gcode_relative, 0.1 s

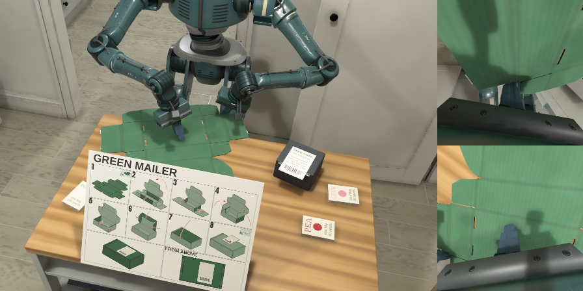R 502 17 897, 8 29 -95, 71 -69 -16, 0. L 321 132 879, -28 -34 -90, 7 -94 33, 0. Base. Camera 1521 287 1895, -71 -10 -70, -19 98 5

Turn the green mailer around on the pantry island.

T1 G91 G1 X0.7 Y0.3 Z0.0
T2 G91 G1 X14.8 Y14.1 Z0.3 A0.4 B0.0 C1.4 S0.3
